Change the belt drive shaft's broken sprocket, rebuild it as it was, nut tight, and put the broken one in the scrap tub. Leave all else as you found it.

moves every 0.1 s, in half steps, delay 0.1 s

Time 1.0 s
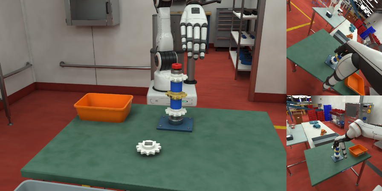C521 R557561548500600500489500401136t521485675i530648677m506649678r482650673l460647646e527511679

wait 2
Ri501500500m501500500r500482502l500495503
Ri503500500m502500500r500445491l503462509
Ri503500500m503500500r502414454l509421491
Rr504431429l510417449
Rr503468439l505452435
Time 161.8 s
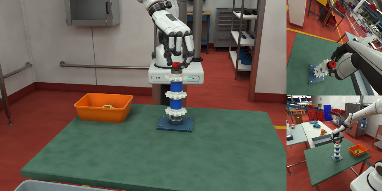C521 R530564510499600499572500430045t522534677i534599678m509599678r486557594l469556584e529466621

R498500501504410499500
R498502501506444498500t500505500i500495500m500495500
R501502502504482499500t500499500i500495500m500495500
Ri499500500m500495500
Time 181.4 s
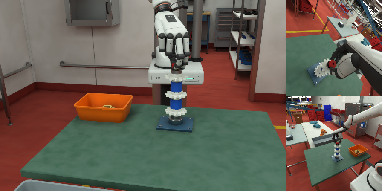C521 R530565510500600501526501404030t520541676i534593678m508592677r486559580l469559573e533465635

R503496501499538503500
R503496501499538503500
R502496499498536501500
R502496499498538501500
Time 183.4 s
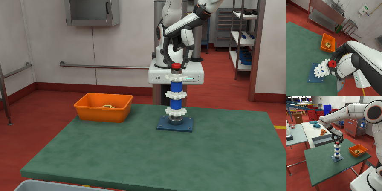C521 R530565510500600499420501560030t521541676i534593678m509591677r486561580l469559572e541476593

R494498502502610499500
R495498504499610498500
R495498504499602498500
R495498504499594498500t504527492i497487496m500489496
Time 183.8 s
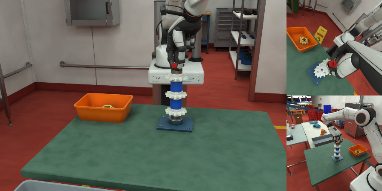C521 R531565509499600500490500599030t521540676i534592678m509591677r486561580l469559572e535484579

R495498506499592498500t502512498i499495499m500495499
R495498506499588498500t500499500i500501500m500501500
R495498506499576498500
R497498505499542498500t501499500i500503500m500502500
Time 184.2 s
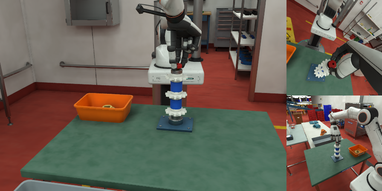C521 R530565509499600500555500583032t520539677i534593678m509592678r486561580l469559572e527484580

Rt501499500i500503500m500502500
R499498503t501496500i500505500m500504500r500500501l500500501
Rt501496499m500505500r500497504l500499502
Rr500497509l501497507
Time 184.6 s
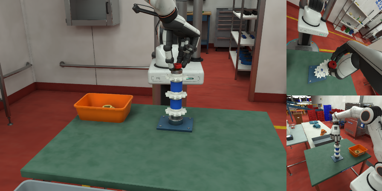C521 R530565510500600501570500572039t521536677i534596678m509595678r486561580l469559572e525482582

R501498502497490499500t500499500r500499507l501498505
R499498503500456500500r500499504l502497505
R499500503500426500500r500500503l501498504
R502500499500412500500r500500503l501498504
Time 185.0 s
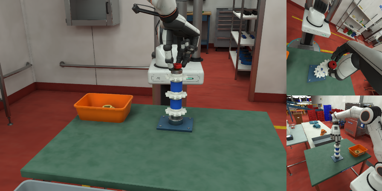C521 R530565510500600500559500581044t521533676i534599678m509599678r486558588l469556579e526483581

R503498501501410502500r500500503
R501498502501404504500r500500503l500501502
R501498502501400504500
R501498502501396504500r500500502l500501502
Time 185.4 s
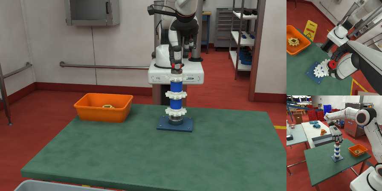C521 R530565510501600499495501600044t521533677i534599678m509599678r486557592l470554583e534484579

R499498503501398504500
R499498503501398502500
R499496503501396502500
R501496502499398503500
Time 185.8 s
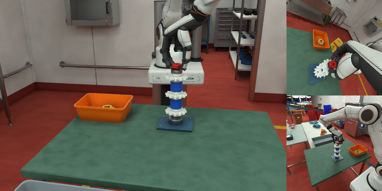C521 R530565510501600500426501567044t521533677i534599678m509599678r486557594l470555585e540477590

R501496502499396503500
R499496503498396501500
R499496503498398501500
R499496504497398499500
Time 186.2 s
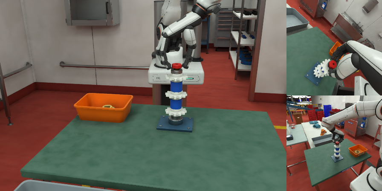C521 R530565509500600501400500495044t521533677i534599678m509599678r486557594l470555585e539468610

R499496504497400499500
R499494504496412499500
R501496502496426499500
R501496502497436499500
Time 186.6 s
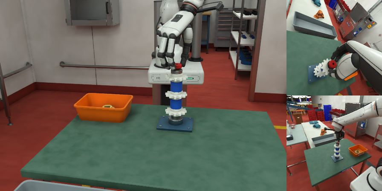C521 R530565510500600502424501435044t521533677i534599678m509599678r486557594l470555585e533465631

R498498501497442499500
R496496501497452499500
R496496501497460499500
R498498501497462497500
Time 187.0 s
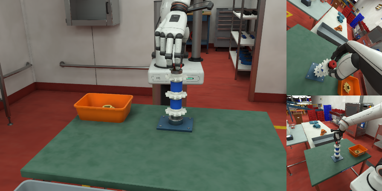C521 R530565510499600502466501406044t521533677i534599678m509599678r486557594l470555585e532465639

R498498501497464497500
R496498501497464499500
R496498501499464498500
R498498501499464498500
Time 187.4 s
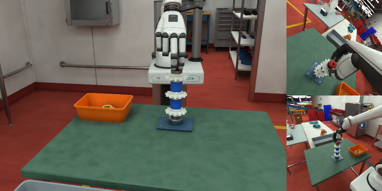C521 R530565510499600500494500400044t521533677i534599678m509599678r486557594l470555585e533465640

R498498501499464498500
R498498501499462498500
R498498501499462498500
R498498501499460498500
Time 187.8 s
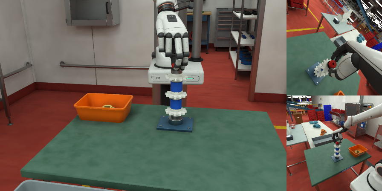C521 R530565510499600500523500403044t521533677i534599678m509599678r486557594l470555585e533465636

R498500501499454498500
R498500501500446500500
R498500501502440499500
R498500501501434497500
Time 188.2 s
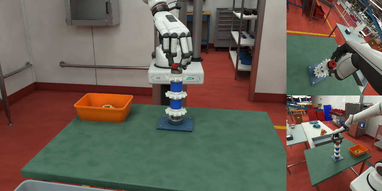C521 R530565510499600499555500417044t521533677i534599678m509599678r486557594l470555585e531465629

R498500501501422497500
R498500501502412499500t500505500i500497500m500496500
R498502501504406501500i500496500
R499502503504416501500t500505500m500496500
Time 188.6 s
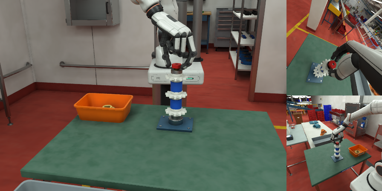C521 R530564510499600498592500460043t521534677i534598678m509598678r486557594l470555585e526468613

R499502503504454499500t500504500i500496500m500496500
R499500503t500499500i500496500m500496500
Rt500499500m500501500
R499500503503518501500t501510498m500497499r500500499l501500499
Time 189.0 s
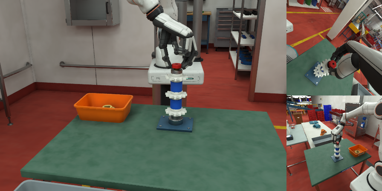C521 R530565509500600498600500499035t521538677i534594678m509594678r486557594l470555585e523472601

R499500503502556499500t502523494i498493498m500491497r500500496l501501496
R499498504500586500500t503533489i498487496m500485494
R499496504498594501500t504532490i498486496r500500496l501501496
R501496504498588501500i498485495m499485494r500500496l501501496
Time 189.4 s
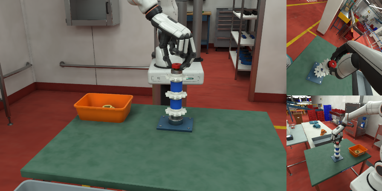C521 R530565509500600501593500463031t520541676i534593678m509592677r486557591l470556581e525469610

R501496504496578501500r500500496
R501496504496564501500i497486496r500501496l500501497
R501496502496558501500t506531490r500501496l500500497
R501496502496554501500
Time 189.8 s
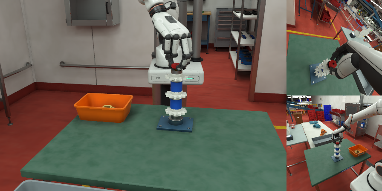C521 R530565510501600501557501418030t520541676i534592677m508592677r486558586l470557577e531465627

R501496502499546503500r499501496l500501497
R503496501499540503500
R502496499499538503500
R500496500498538501500r500502498l500501498
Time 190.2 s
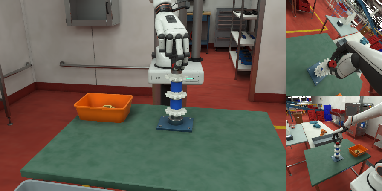C521 R530565510500600501524501403030t520541676i534593678m508592677r486559581l469558574e533465635

R500496500498538501500
R502496499499538503500
R502496499499536503500
R502496499498538501500
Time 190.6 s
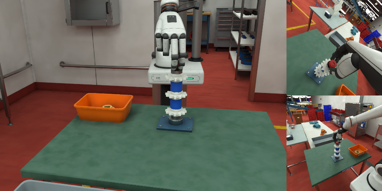C521 R530566510501600501499501400030t521541676i534593678m508592677r486560580l469559572e533465639

R502496499498538501500
R502496499501538502500
R502496499501542502500
R500496500501550502500
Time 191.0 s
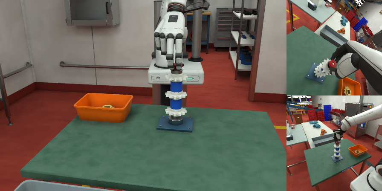C521 R530566510501600500467501405030t520541676i534593678m508592677r486560580l469559572e533465639

R500496500499556503500
R499496498499562503500
R499496498501578502500
R499496498501592502500
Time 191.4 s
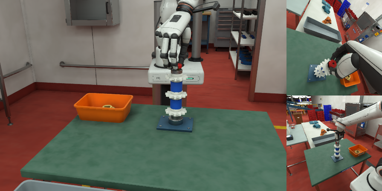C521 R530566510501600500432500427030t521541676i534593678m508592677r486560579l469559572e533465633

R499496498501598502500i498484495m500486495r499501500
R497496499503602501500
R497496499502604499500
R496496499502602499500
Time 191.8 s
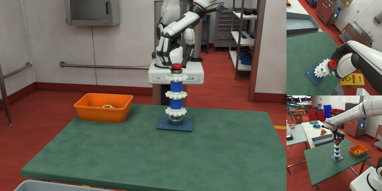C521 R530565510500600499400500491030t521541676i534592678m508591677r485561580l469559572e538468613

R496496499503604501500
R496496501503604501500
R494498502500604500500
R495498504500606500500
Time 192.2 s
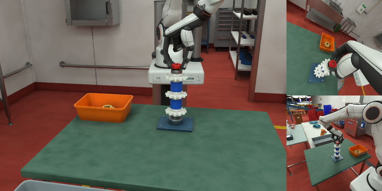C521 R530565510500600500422500563030t521541676i534592678m508591678r485561580l469559572e541476592

R495498504501604497500
R495498504501604497500
R495498506499600498500
R497498505499596498500t506528491i497487496m500488495
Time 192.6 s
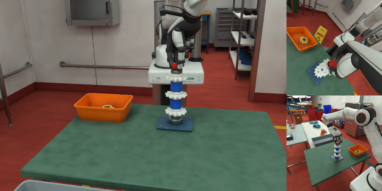C521 R530565509500600500489500599029t520541676i534592678m508591678r485561580l469559572e535484579

R497498505499594498500t503513497i499494498m500494498
R497498505499590498500t501500500i500501500m499500500
R497498505499574498500t501499500m500501500
R499496504499540498500t502499500i500503500m500502500
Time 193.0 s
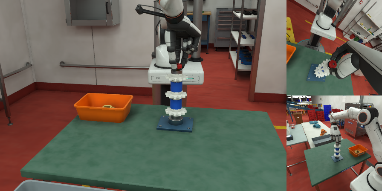C521 R530565509499600500549500587030t518540676i535591677m509592678r485561580l469559572e527484580

Rt502499500i500503500m500502500
Rt502498500i500504500m500503500
R499498503497500499500t502496500i500504501m500505500r501497504l501498505
Rt503496500r501496506l500498504
